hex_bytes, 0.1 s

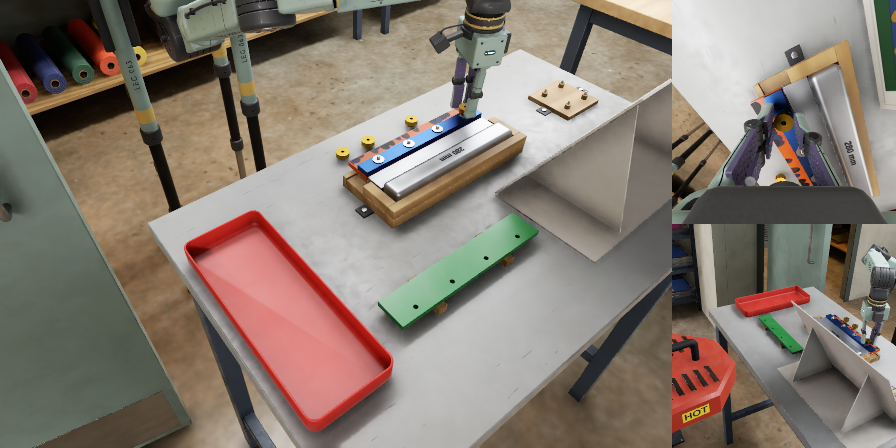R 233 529 803, 0 100 0, 20 0 -98, 24. Base. Camera 603, -1 73 69, 100 1 0

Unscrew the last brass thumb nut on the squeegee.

8008008007FE800774DFE800800800
